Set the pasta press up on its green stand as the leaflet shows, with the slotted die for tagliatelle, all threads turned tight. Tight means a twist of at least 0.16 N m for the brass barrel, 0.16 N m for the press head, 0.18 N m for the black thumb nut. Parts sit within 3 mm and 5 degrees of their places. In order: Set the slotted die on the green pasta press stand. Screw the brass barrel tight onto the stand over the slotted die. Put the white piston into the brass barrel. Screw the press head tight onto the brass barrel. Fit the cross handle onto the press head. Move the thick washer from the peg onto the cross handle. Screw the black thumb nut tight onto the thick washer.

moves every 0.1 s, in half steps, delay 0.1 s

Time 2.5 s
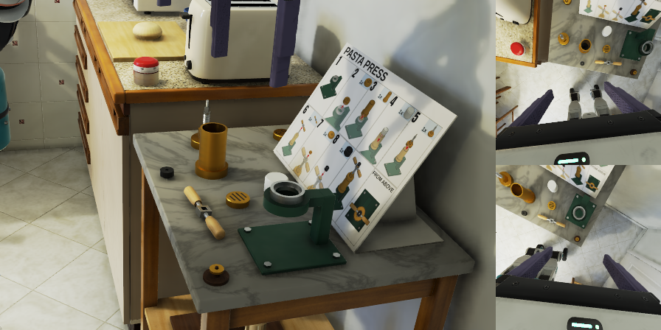C527 R508573466500600500557500418128e471502401 L463569550500600500557500418128e397508585

R501500498 B512499435
B512499430
L501500498 B513499427
B513499426
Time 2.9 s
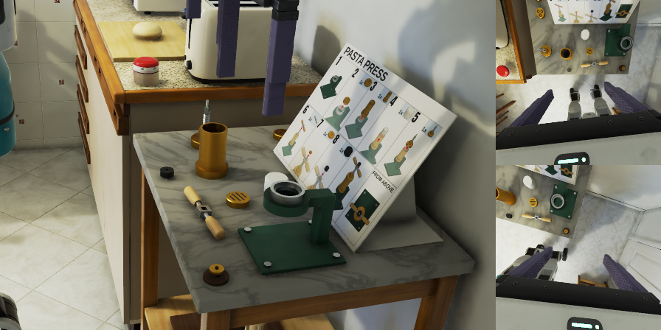C527 R507573441500600500539500408128e457502385 L481569533500600500539500408128e424508581

B513499426
B512499429
B511500434
B510500441
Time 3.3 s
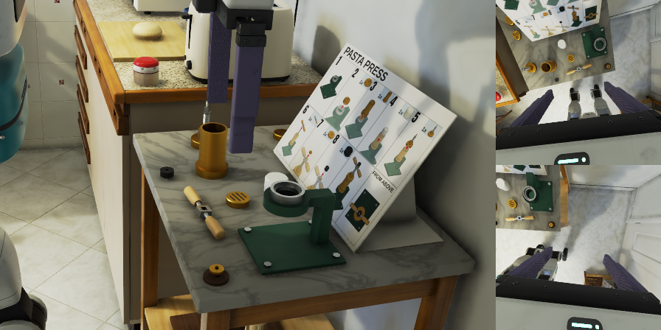C527 R499573414500600500515500401128e439502373 L496569509500600500515500401128e450508571

B509499449
B507499458
L500500500 B505500469
B503500481
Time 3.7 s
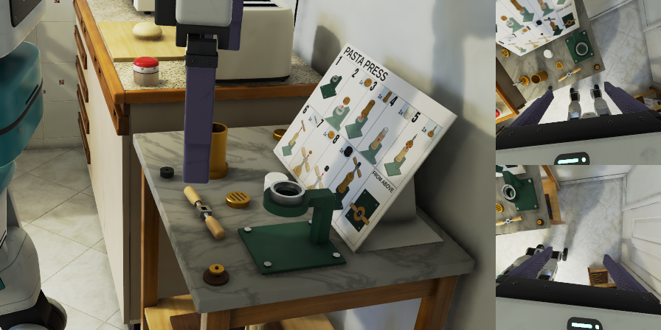C527 R494573402500600500504500400128e427502368 L501569497500600500504500400128e464508562

L499500504 B502500492
R501500502
hold
L499500502
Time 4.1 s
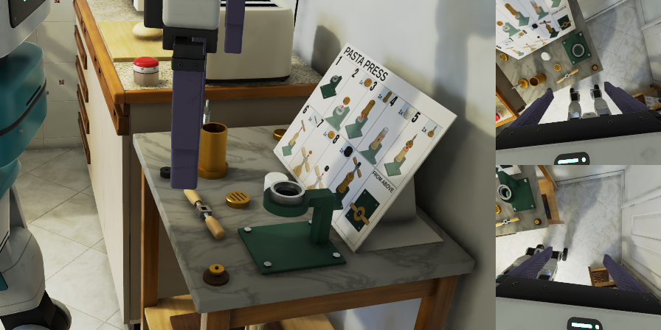C527 R493573401500600500503500400128e426502367 L502569496500600500503500400128e466508562

hold
hold
hold
L501510504500496500492
L503526511500492500500
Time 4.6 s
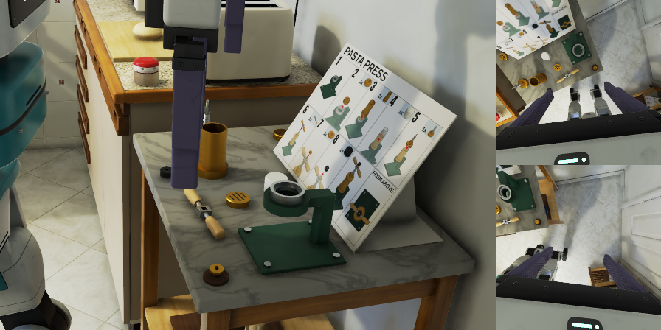C527 R493573401500600500502500400128e426502367 L502569496500600500503500400128e466508562

L505548522500482500500
L507570531500472500500
L509590537500462500492
L512602542500452500500e504528532
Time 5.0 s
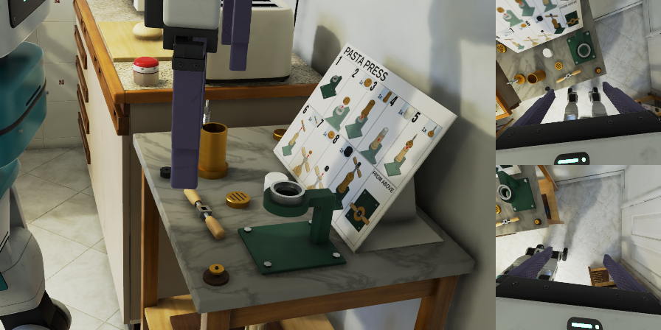C527 R493573401500600500503500400128e426502367 L503582501500600500520500402112e467513568

L514606543500444500492e505528528
L512608542500440500500e508534527
L511608544500438500492e507532522
L511606544500438500500
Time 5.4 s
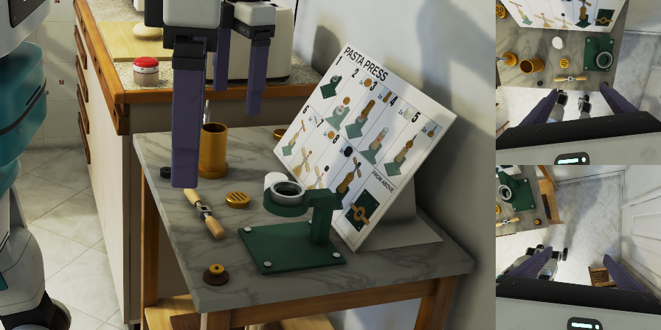C527 R493573401500600500502500400128e426502367 L506607511500600500560500420096e469520574

L511606544500440500492
L511606544501442498500
L513602545499448498492
L511598544498454499500e506564524
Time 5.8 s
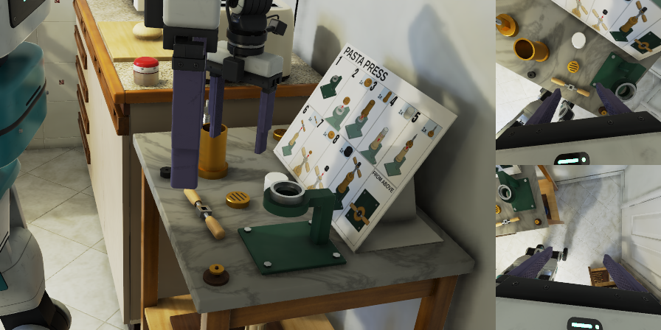C527 R493573401500600500502500400128e426502367 L508631521500600500589500455080e471531577

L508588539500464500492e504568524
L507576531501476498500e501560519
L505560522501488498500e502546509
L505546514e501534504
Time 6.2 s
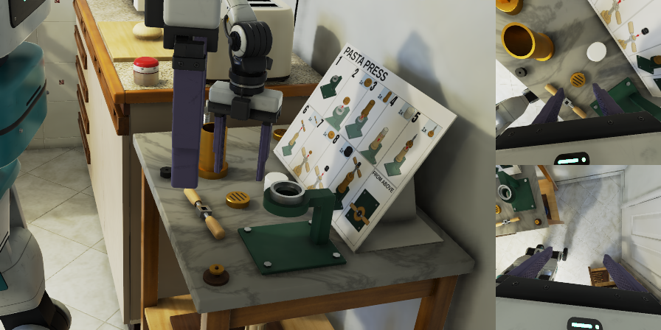C527 R493573401500600500503500400128e426502367 L510649529500600500598500478072e472544581

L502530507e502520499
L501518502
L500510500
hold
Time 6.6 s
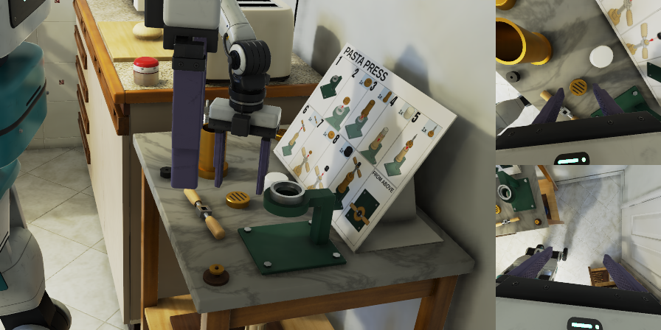C527 R493573401500600500502500400128e426502367 L510656530500600500598500479072e472547581

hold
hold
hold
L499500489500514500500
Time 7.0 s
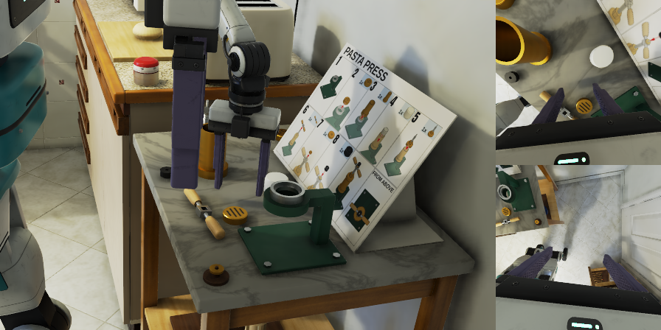C527 R493573401500600500502500400128e426502367 L510656530500600500598500478072e472547581

L497500479500528500500
L497500470500540500500
L498498467500544500500
L499498471500530500500
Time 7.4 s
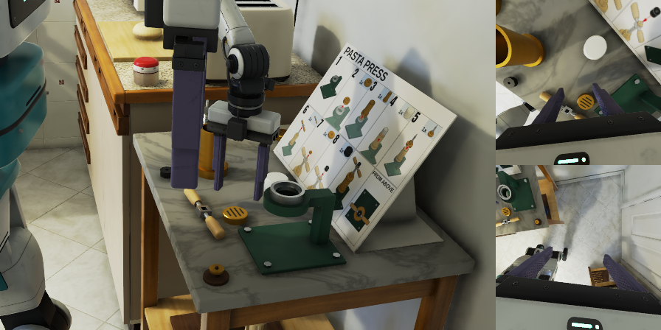C527 R493573401500600500502500400128e426502367 L510656524500600500588500452072e474548577

L499500481
hold
hold
hold
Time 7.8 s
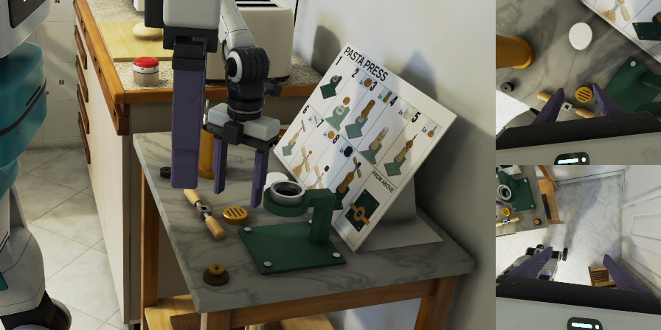C527 R493573401500600500502500400128e426502367 L510656522500600500586500448072e475548575

hold
hold
L501500498500514500500
L499500496500530500500
L500500492500552500500
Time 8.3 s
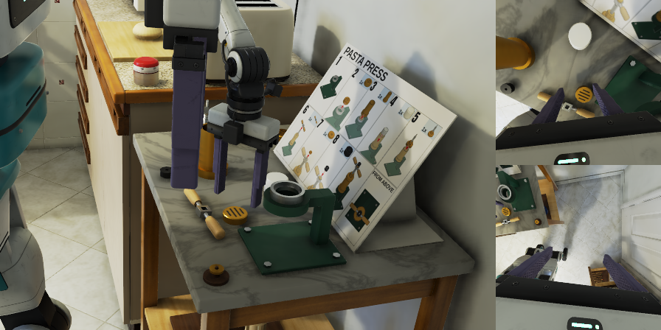C527 R493573401500600500502500400128e426502367 L510656521500600500579500439072e475549575

L499500489500574500500
L499500487500588500500e505500487
L499500487500592500500
L501500488500590500500
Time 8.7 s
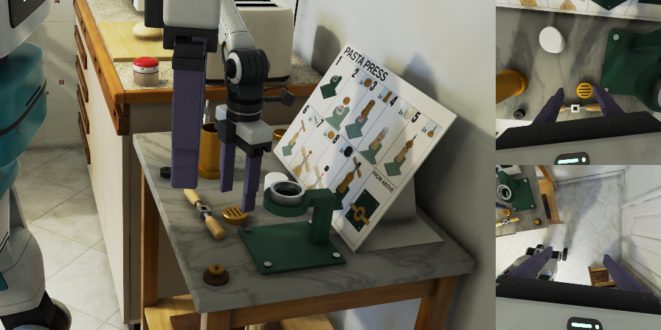C527 R493573401500600500502500400128e426502367 L510656519500600500536500407072e476549574

L499500487500584500500
L499500489501570498500
L498500491500554500500
L498500491500530500500
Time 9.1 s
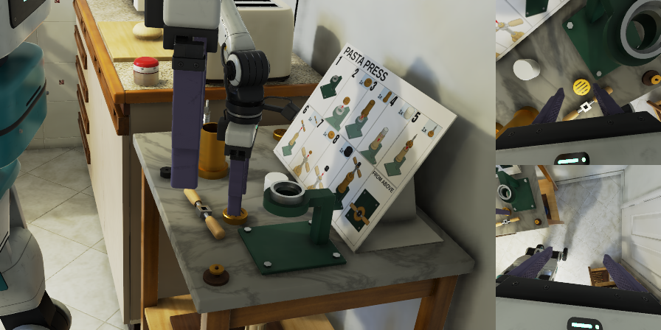C527 R493573401500600500502500400128e426502367 L509656517500600500477500403072e476550573

L500500492500512500500
L500500494
hold
hold
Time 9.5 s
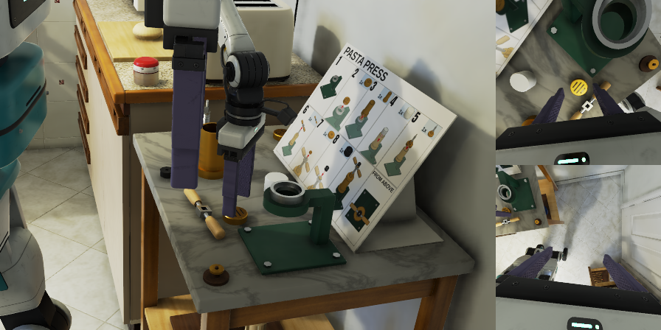C527 R493573401500600500502500400128e426502367 L509656515500600500468500405072e476551572

hold
hold
L501512498
L501524498
L500524500
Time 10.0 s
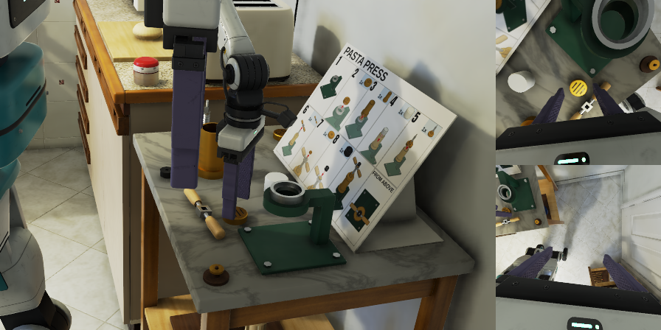C527 R493573401500600500502500400128e426502367 L509658515500600500468500405072e477552571

L500518500500500500492
L500510500
L500504500
hold
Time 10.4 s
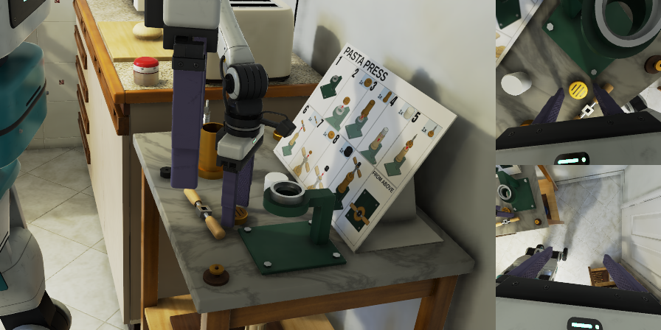C527 R493573401500600500502500400128e426502367 L509661515500600500468500405066e477554570

L500500500500500500492
hold
L500500500500500500492
hold
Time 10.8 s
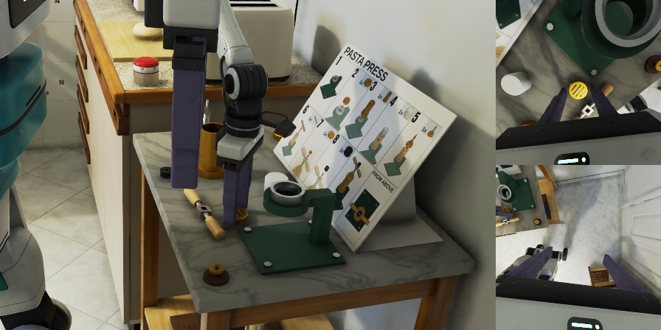C527 R493573401500600500502500400128e426502367 L509661515500600500468500405051e477554570

L500500500501500498492
hold
L500500500500500500492
hold
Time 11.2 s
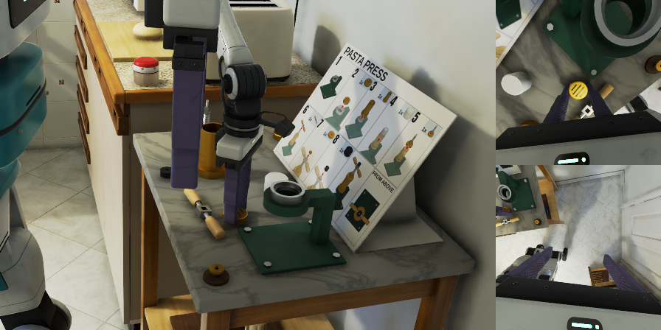C527 R493573401500600500502500400128e426502367 L509661515500600500468500405045e477554570

L500498500
L500488500500496500500
L502474499500486500500e502478499
L507454498500464500500
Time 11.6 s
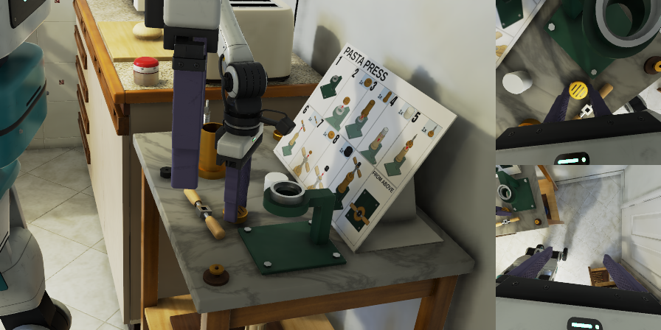C527 R493573401500600500502500400128e426502368 L509658515500600500473500404045e477552570

L511438499500442500500
L515430498499422502500
L517428496499410502500
L520432495500404500500
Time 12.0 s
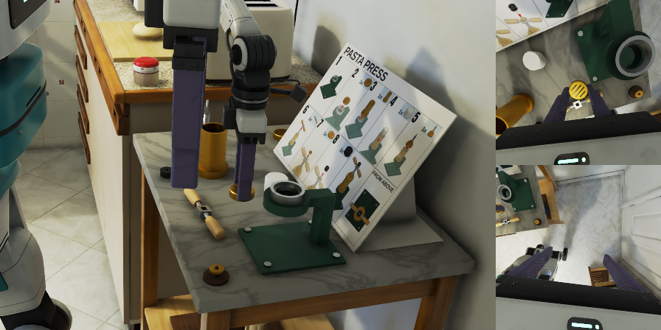C527 R493573401500600500502500400128e426502368 L513644514500600500529500404045e476544571

L520436493500402500500e499458489
L519438489500402500500
L523442483500402500500
L526450472500402500500
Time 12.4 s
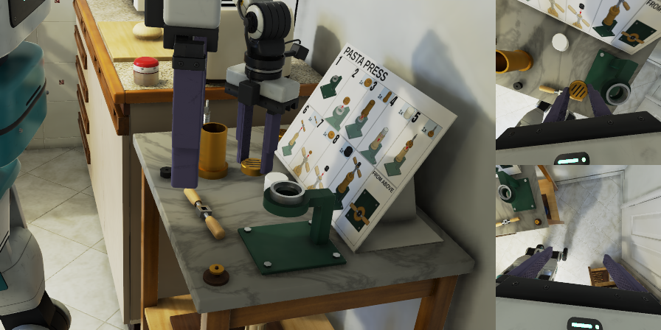C527 R493573401500600500503500400128e426502367 L517630512500600500587500451045e476535568

L530460462500404500500
L533472453501408498500
L534486447501412498500e512494431
L532498448500422500500
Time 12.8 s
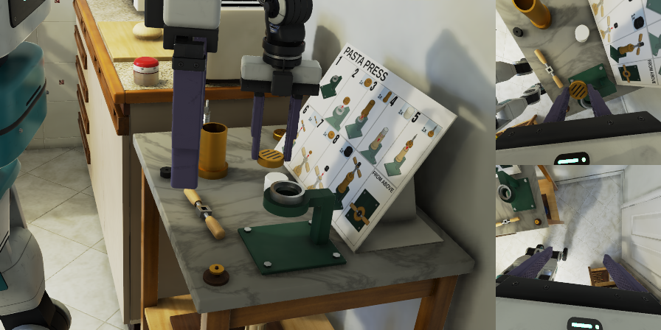C527 R493573401500600500502500400128e426502368 L525624500499600500596501528045e478533556

L529504452501434498500
L523514460501446498500
L518520470501460498500
L510520484499478498500
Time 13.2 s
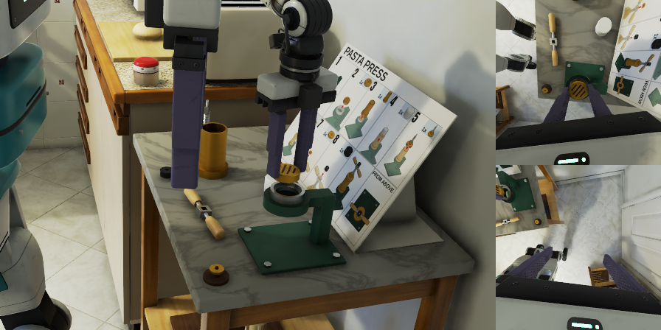C527 R493573401500600500502500400128e426502368 L530627493499600501580500559045e480537544

L503514497
L500506500500500500500
hold
hold
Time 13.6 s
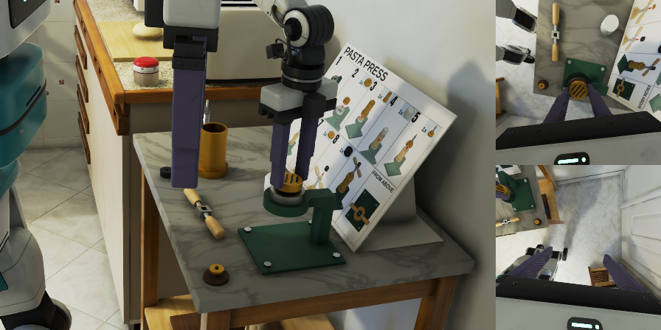C527 R493573401500600500503500400128e426502368 L530629492500600501578500562045e480538543

hold
hold
L501504498500494500500
L501508498500486500500
L498506499500476500500
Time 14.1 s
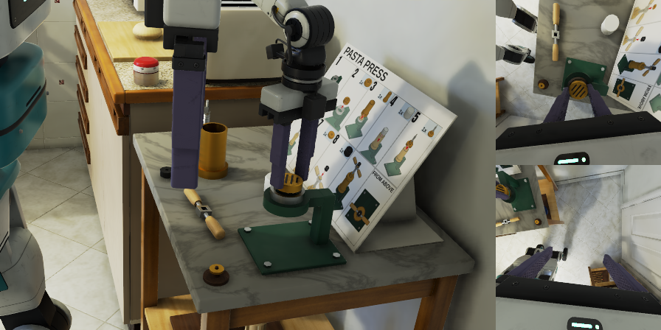C527 R493573401500600500502500400128e426502367 L530630492499600501575500566045e480539542

L497502503500468500500
L499502502500466500500
L500502500500464500500
L501504498500464500500
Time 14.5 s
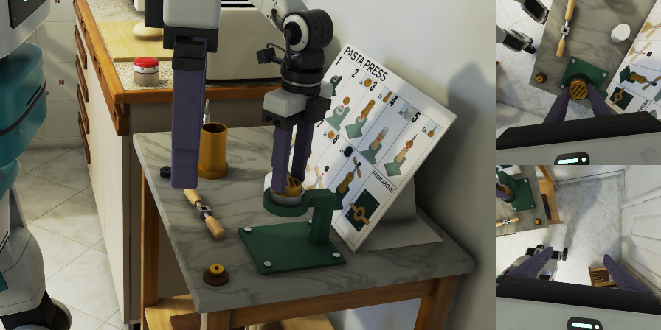C527 R493573401500600500502500400128e426502368 L530631492499600500556500583045e480539542

L501504498500468500500
L500504500500480500500
hold
L500498500
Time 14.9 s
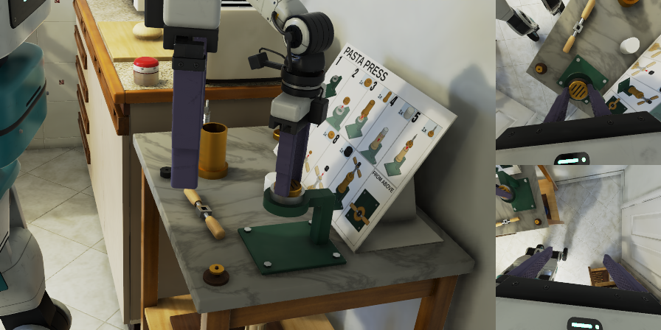C527 R493573401500600500502500400128e426502368 L530631492499600500542500591045e480539542

hold
hold
hold
L500500500500500500521
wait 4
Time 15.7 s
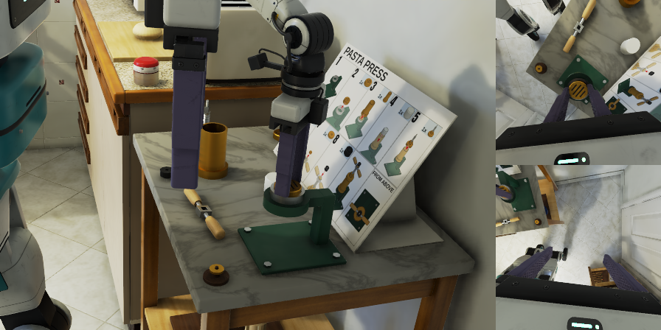C527 R493573401500600500502500400128e426502368 L530631492499600500542500591066e480539542

hold
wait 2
L498488501
L494474509500500500516
L479464532500496500500
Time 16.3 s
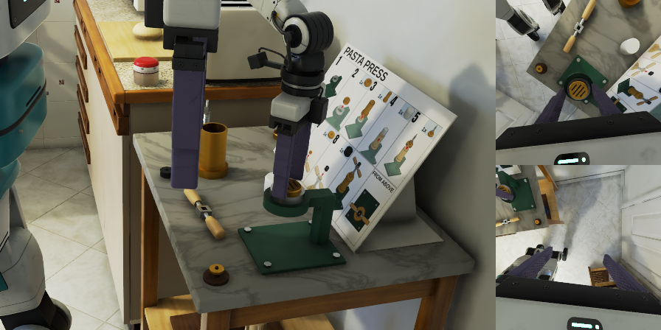C527 R493573401500600500502500400128e426502367 L530629492499600500542500591066e480537543

L463462556500490500500e484440568
L450468582500472500500e476436587
L443480601499454502500e467452605
L443498609499442502500e464480617
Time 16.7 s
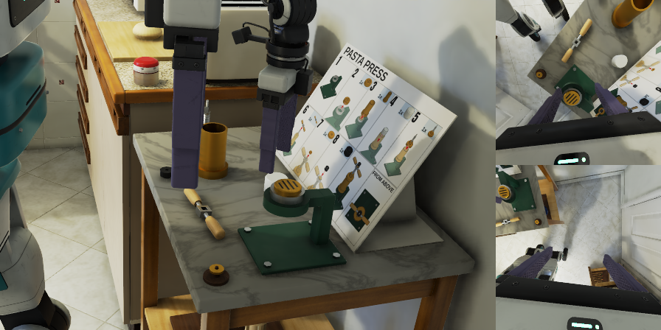C527 R493573401500600500503500400128e426502367 L521622507500600500527500596082e474524562

L444512612499434502500e461506618
L448520613499430502500e454520616
L450524613501430502500e446534612
L451524611502432501500e440546606
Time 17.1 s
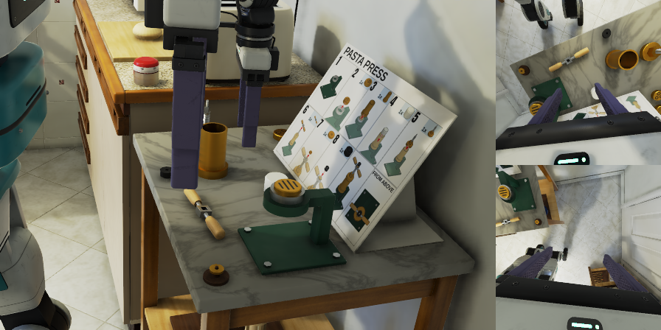C527 R493573401500600500502500400128e426502367 L507625535500600499470501595082e463528589

L454524608502436501500e432544596
L457520596501448502500e432542580
L463518581501460502500
L471520563502470501500
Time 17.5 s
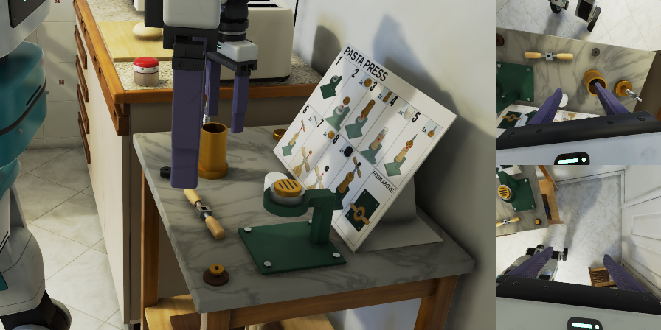C527 R493573401500600500502500400128e426502367 L498630556500600499434501575082e448537607

L480522544502480501500
L488522524e484522514
L496518507500498500500e497524505
L500510500
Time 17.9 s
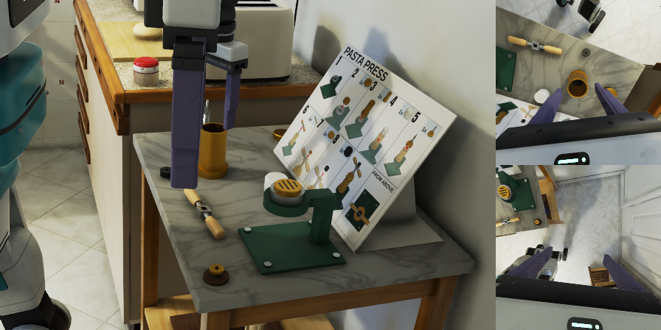C527 R493573401500600500502500400128e426502367 L495634562500600500428500569082e443541611

hold
hold
hold
hold
L502512499
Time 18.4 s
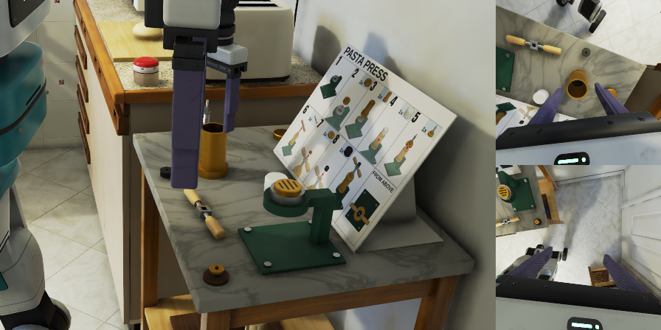C527 R493573401500600500502500400128e426502367 L495635562500600500427501569082e443541611

L505524497
L504536499
L500542500
L500534500500500500500
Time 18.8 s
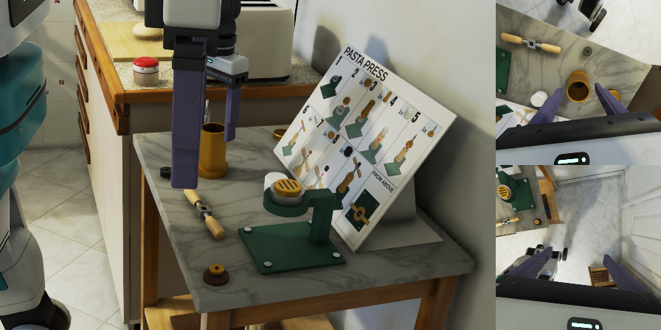C527 R493573401500600500502500400128e426502367 L495642562500600500428500569082e446544610

L500520500500500500492
L501510498
hold
L500502500
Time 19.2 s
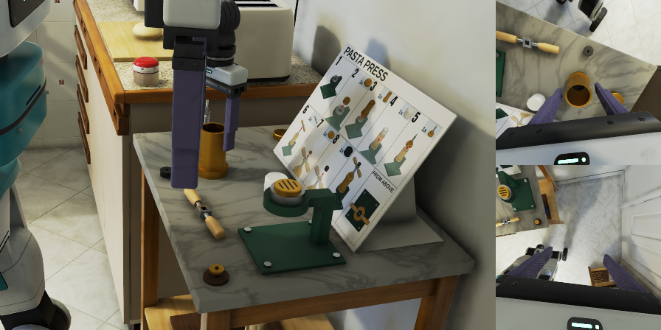C527 R493573401500600500502500400128e426502367 L496645562500600500428500569074e447545609

L500500500500500500492
hold
L500500500500500500492
hold
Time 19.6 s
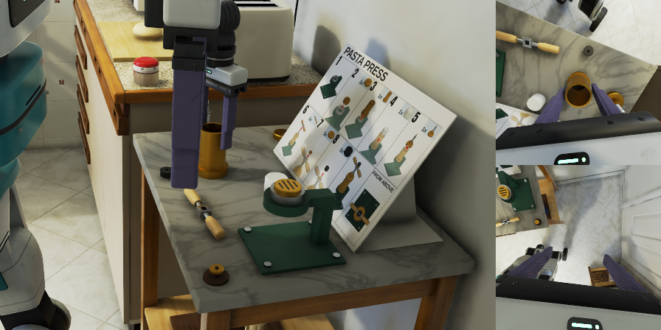C527 R493573401500600500502500400128e426502367 L496645562500600500428500569058e447545609

L500500500500500500492
hold
L500500500500500500492
hold
L500498500
L503488497
L505476489
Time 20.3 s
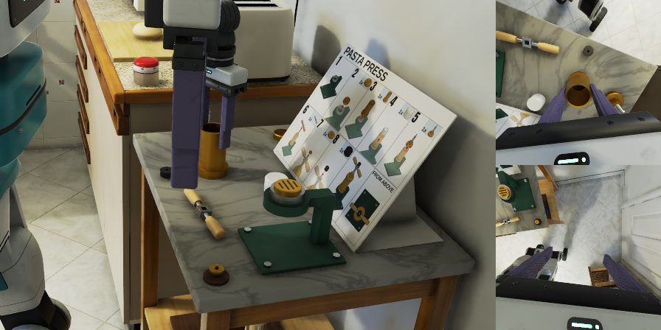C527 R493573401500600500502500400128e426502367 L495645562500600500428500569058e447545609

L520462464
L531448438
L540440417500496500500e557468447
L545440406500488500500
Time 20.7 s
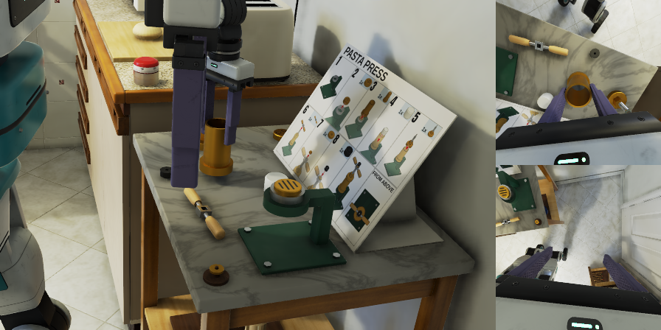C527 R493573401500600500502500400128e426502367 L500637552499600500427500569058e456541602

L546436402501472498500
L543434404499454498500
L545432406499440498500
L545432406501434498500
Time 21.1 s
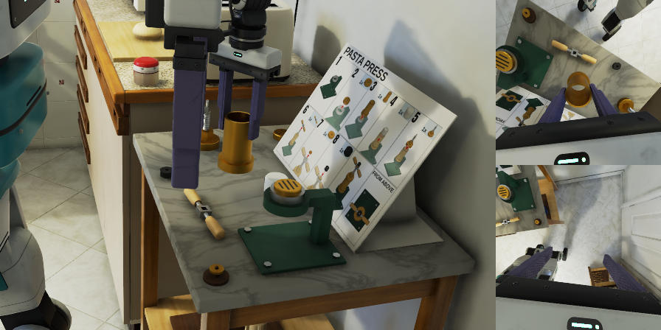C527 R493573401500600500502500400128e426502368 L510624531499600500411499546058e468535586

L545430406501432498500
L545430406501430498500
L546440409499434498500
L546452411499440498500
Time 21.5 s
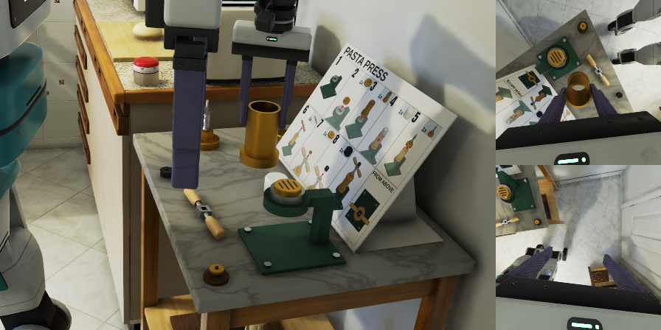C527 R493573401500600500502500400128e426502368 L521609510499600501400499494058e475529564

L541476422501452498500
L535502435501464498500
L525524461499476498500
L513534483499488498500
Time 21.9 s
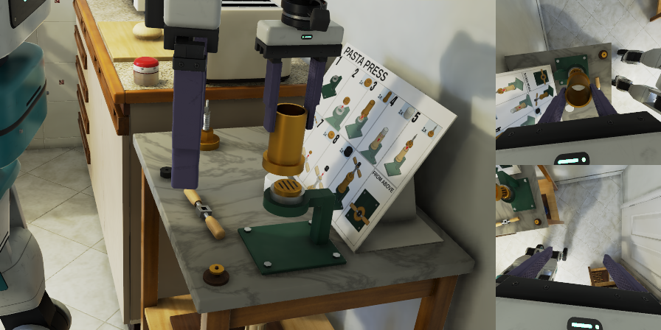C527 R493573401500600500502500400128e426502368 L529607493499600500408499461058e479532547

L505528497
L501516502
L499506502500500500500
hold
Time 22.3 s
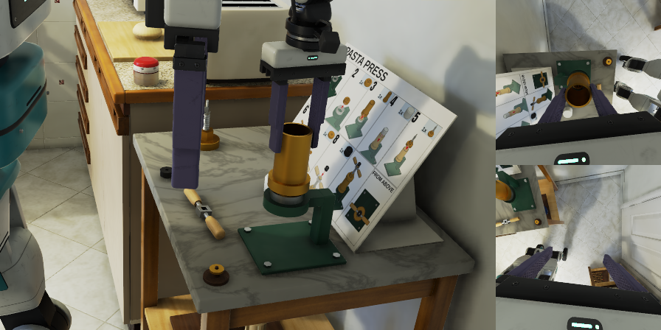C527 R493573401500600500503500400128e426502367 L530613492500600500409500458058e479535546

hold
hold
hold
L500498500500516500500
L500502500500532500500
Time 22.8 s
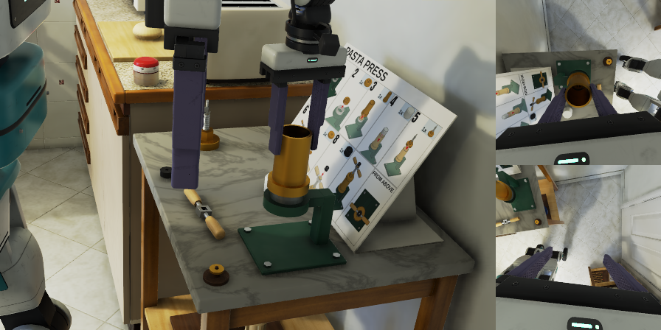C527 R493573401500600500502500400128e426502367 L530613492500600500407500463058e479535546

L498502499500536500500
L498498501500536500500
L499498502500538500500
L500498500500538500500
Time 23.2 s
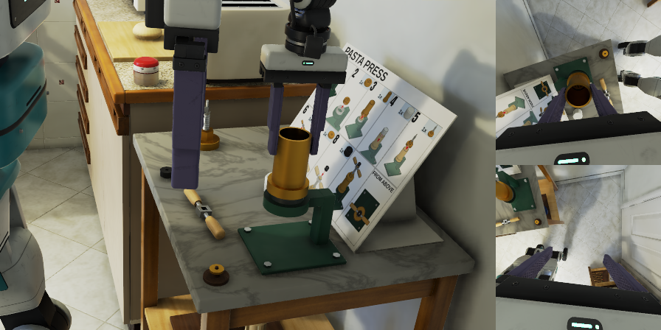C527 R493573401500600500502500400128e426502367 L530615492500600500400500491058e480536547

L500498500500538500500
L498496499500534500500
L498498499500520500500
L500500500
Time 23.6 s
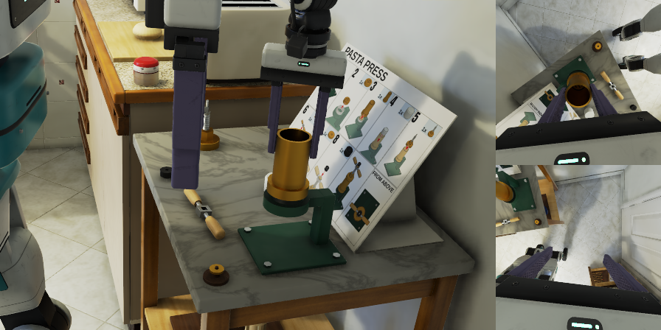C527 R493573401500600500502500400128e426502367 L530615492500600500401500515058e480537547

hold
hold
L500498500500544500500
L500498500500588500500e500500500
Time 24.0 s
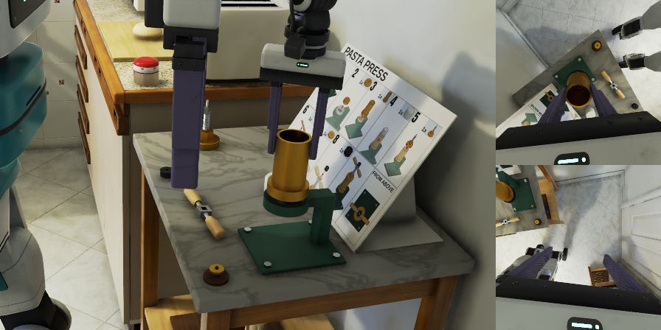C527 R493573401500600500502500400128e426502367 L530615492500600500404500529058e480538547

L500498500500602500500
L500498500500602500500
L500498500500602500500
L500498500500602500500
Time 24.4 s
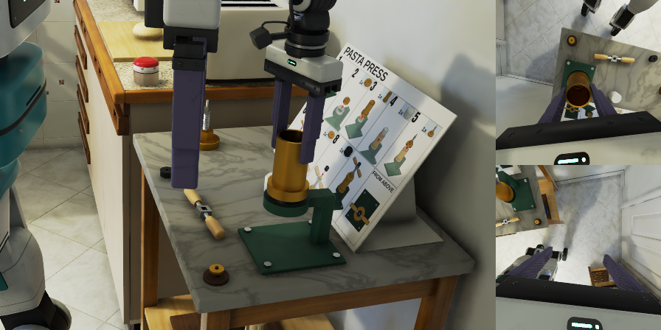C527 R493573401500600500503500400128e426502367 L530615492500600500453500588058e480539548

L501498498500604500500
L501498498500604500500
L501498498500602500500
L501498498500602500500
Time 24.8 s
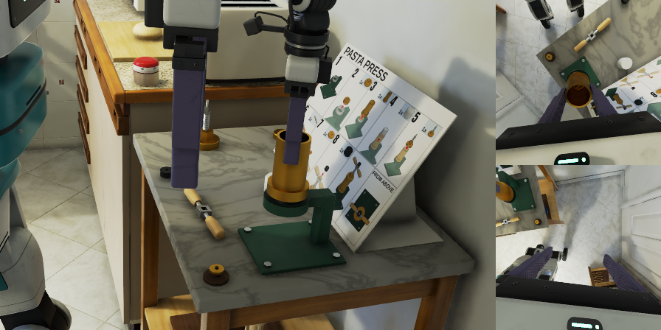C527 R493573401500600500503500400128e426502367 L530615492500600500531500595058e480541548

L501498498500602500500
L501498498500604500500
L501498498500604500500
L501498498500602500500
